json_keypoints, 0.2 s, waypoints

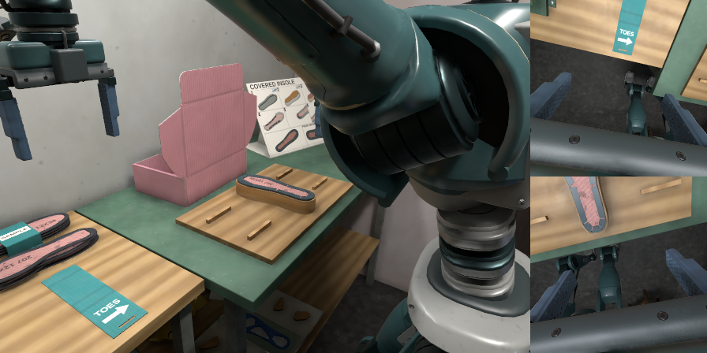R 333 -246 243, -1 0 -100, -1 -100 0, 110. L 449 337 339, 0 0 -100, 0 -100 0, 110. Base. Camera -17 563 483, 51 -76 -40, -83 -56 1
{"right": {"points": [333.9, -245.2, 363.3, 333.2, -180.5, 243.1, 332.5, -310.5, 243.5]}, "left": {"points": [449.4, 337.4, 459.1, 449.5, 272.4, 339.1, 449.4, 402.4, 339.1]}, "base": [0.0, 0.0, 0.000]}

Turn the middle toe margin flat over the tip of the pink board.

{"done": true}
